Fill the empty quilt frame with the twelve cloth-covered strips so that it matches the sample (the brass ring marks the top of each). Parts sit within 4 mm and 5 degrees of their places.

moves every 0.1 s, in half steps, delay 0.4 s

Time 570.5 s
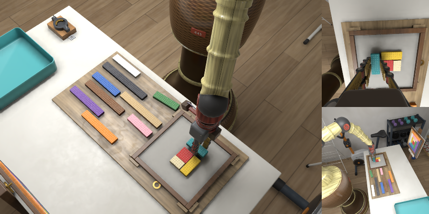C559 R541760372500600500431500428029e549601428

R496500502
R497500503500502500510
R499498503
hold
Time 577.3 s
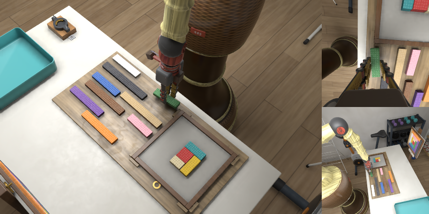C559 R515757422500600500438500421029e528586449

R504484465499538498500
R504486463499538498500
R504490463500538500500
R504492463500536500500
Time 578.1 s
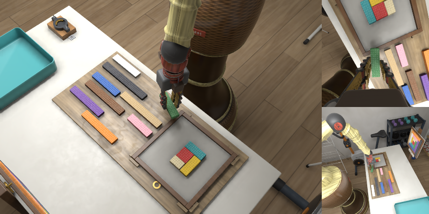C559 R517750407500600501407500465029e533585446

R505496463499538498500
R505498463497538499500
R504502465500538500500
R504502463500538500500
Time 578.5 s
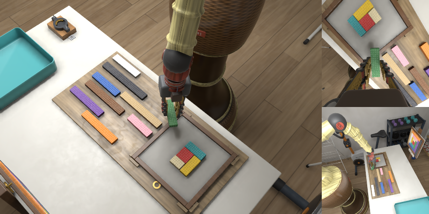C559 R518750399500600500400500491029e535587442

R505504463499536498500
R505504463497536499500
R504506465498538501500
R503508468498538501500
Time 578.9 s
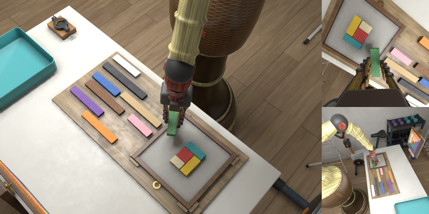C559 R519751391500600501402500519029e536590439

R503508468500536500500
R502508471499530498500
R503510477497526499500
R503508483498522501500
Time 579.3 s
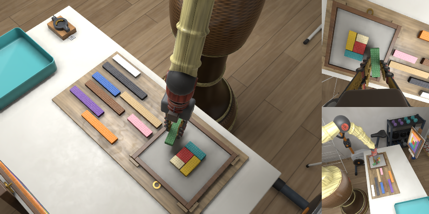C559 R521752382500600500411500545029e537594435

R501504488498518501500
R500500491500512500500
R499500498
R500500500500502500500
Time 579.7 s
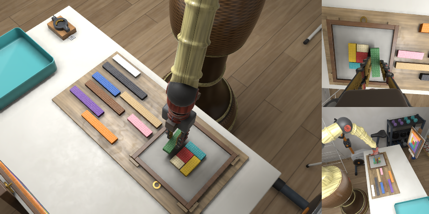C559 R521755376500600500423500563029e537598432

hold
hold
hold
hold
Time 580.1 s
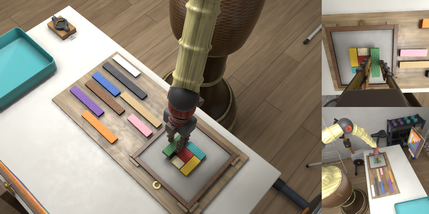C559 R522756374500600501427500569029e538599431

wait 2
R499504503
R501510502
R501514502
R500512500
R503510501
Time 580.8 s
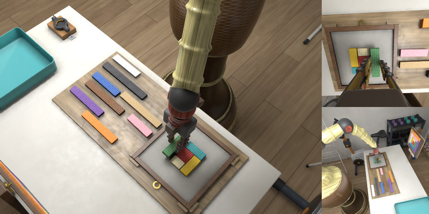C559 R522757374500600500428500569029e538600431

R504504500
R504500498
R504498498
R503500501
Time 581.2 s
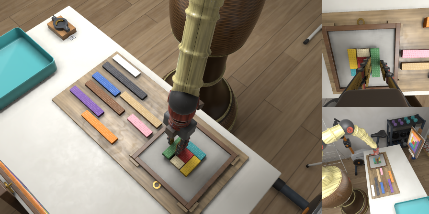C559 R522760374500600500428500569029e537602430

R501500502500500500510
hold
hold
hold
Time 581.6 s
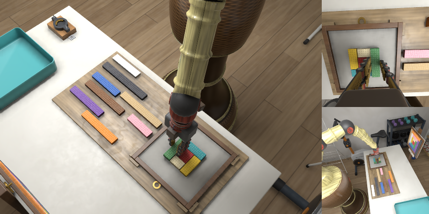C559 R523761373500600500428500569029e538603429

hold
hold
hold
hold
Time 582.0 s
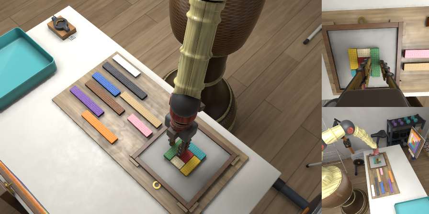C559 R523761373500600501428499569034e538603429

R499488503
R499480503
R495470504500494500500
R488468507500486500500
R476470510500478500500
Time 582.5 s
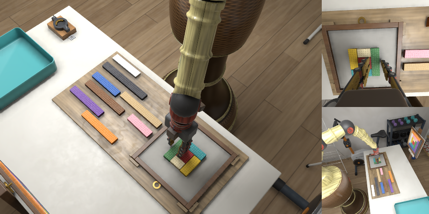C559 R523761373500600501428499569039e538603429

R467476515500470500500
R462482517500466500500
R460486518500464500500
R458486519500462500500
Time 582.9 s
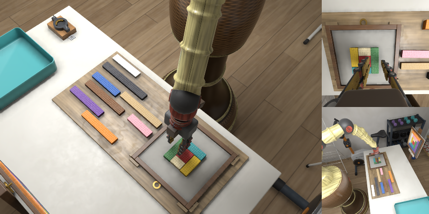C559 R521756374500600500423500564039e537599431

R458488519500462500500
R456490519500462500500
R456492519500462500500
R456494519501464502500
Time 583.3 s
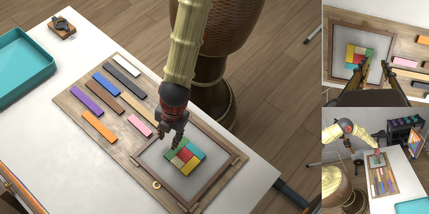C559 R513753377500600500410500543039e532596434

R458496519501464502500
R456498519500464500500
R456498519500462500500
R456498519500462500500
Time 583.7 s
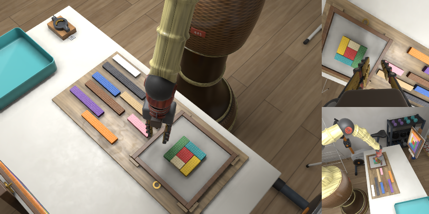C559 R504751380500600500401500516039e527596437

R458500519499462503500
R458502519499464503500
R458504519500464500500
R458504519500464500500
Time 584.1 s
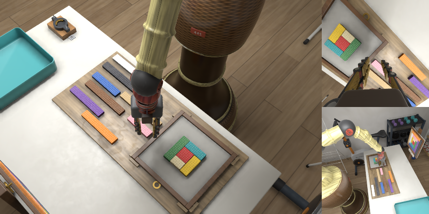C559 R495752384500600500401501489039e521596439

R458506519500462500500
R460508518501464502500
R463510516501466502500
R467510515500470500500
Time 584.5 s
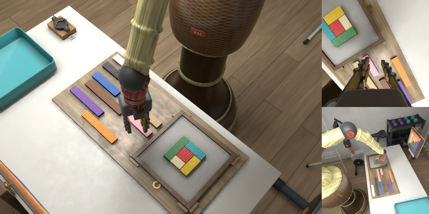C559 R488753387500600500406500466039e517597440

R473510512498474501500
R479508512498478501500
R485506511501484502500
R492502506501490502500
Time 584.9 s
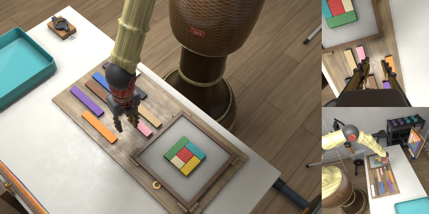C559 R478755390500600501420501440039e511600442

R495500502500494500500
hold
R501498502
hold
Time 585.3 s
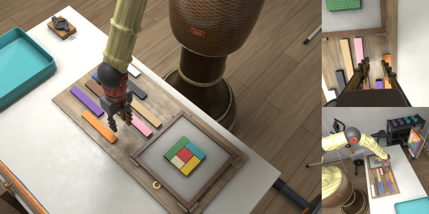C559 R474758392500600500429500429039e509602443

hold
R501496502
hold
hold
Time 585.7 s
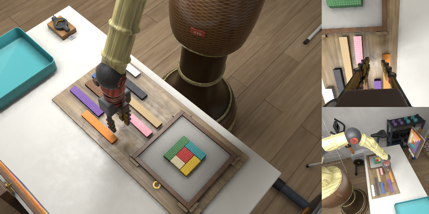C559 R474758392500600500431500428039e508603443

hold
hold
hold
hold
hold
hold
R503496501
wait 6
